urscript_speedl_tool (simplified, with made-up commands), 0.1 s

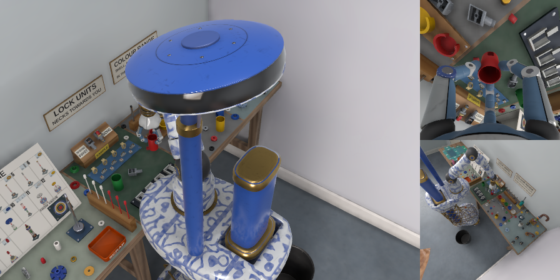R -247 1272 1235, -1 100 0, -21 0 -98, 37, tips 0 -27 146, 22 13 146, -23 13 146. Base. Camera 1376, 0 72 69, 100 0 0

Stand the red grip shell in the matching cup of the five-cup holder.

speedl(in_tool([-0.072, -0.157, -0.021, 0.02, 0.00, 1.25]), a=5)
rq_move(216)
set_thumb([0.000, 0.000, 0.000])
set_index([0.000, 0.000, 0.000])
set_middle([0.000, 0.000, 0.000])
set_base([0.000, 0.000, 0.00])
